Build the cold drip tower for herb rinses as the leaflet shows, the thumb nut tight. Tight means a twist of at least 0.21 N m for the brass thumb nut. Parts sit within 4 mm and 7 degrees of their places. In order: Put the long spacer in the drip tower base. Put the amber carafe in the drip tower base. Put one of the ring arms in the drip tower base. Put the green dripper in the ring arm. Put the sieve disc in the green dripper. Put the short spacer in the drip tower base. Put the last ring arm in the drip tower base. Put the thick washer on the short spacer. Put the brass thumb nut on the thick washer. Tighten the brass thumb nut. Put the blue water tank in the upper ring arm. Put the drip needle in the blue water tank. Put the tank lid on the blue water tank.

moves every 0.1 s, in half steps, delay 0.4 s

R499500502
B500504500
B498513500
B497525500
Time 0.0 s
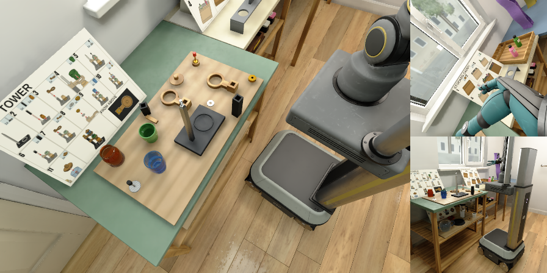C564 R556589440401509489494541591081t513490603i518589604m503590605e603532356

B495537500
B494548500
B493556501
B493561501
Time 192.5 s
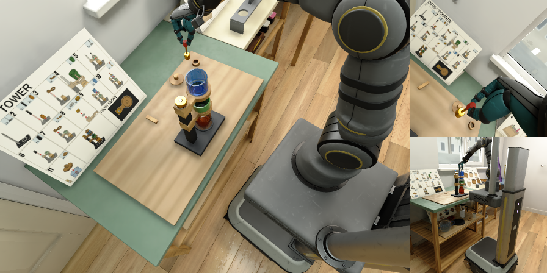C564 R478608377495600493415499553003t514526604i518546606m505538553e556544309

R528488435
R515502467
hold
hold
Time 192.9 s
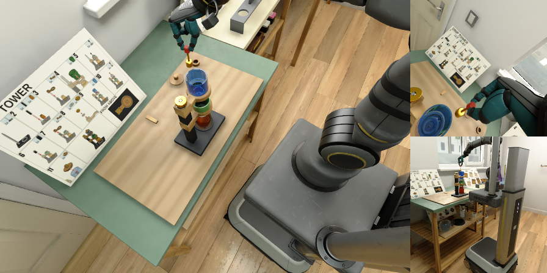C564 R484595355495600493410499543003t514526604i518546607m505538552e573543300

hold
R500500504504500498500
R498504508506500497500
R498516508506500497500
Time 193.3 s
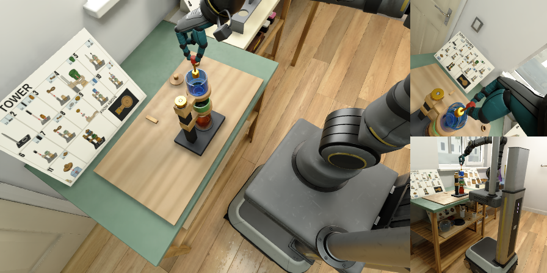C564 R486594349496600492409500542004t516526605i518546607m505538552e576544298

R499530506
R501548503
R501560503
R499564502
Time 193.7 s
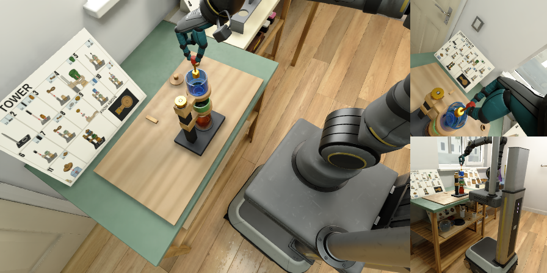C564 R486595350497600495409500542004t516526605i518546607m505538552e576544298

R499562502
R500552500
R502542501
R501532503
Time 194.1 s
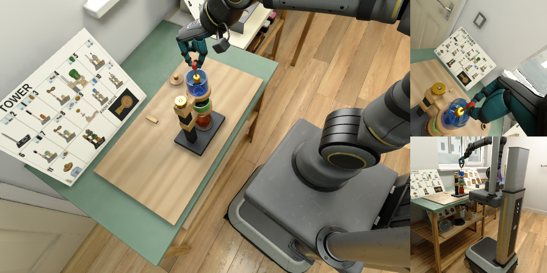C564 R486603350498600496409500542004t516526605i518546607m505538552e575543299

R499522502
R499512502
hold
hold
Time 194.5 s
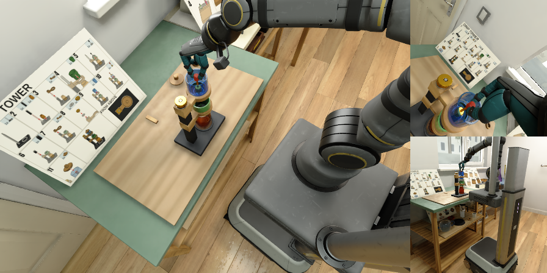C564 R486612350498600496409500542004t516526605i518546607m505538552e573543300

hold
Rt502512497i498486495
R500496500t501504499i499496498
R500488500t500499500i501500500
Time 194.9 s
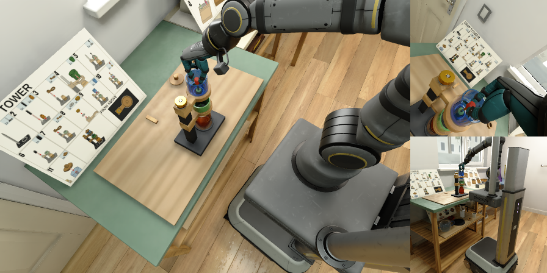C564 R486614350498600496409500542004t516526605i518546607m505538552e573543300

R501480503t499499500i502501500
R501474503t499498500i501501500
R501474503t500498500i501502500
R499482502t499496499i500506499m500500502
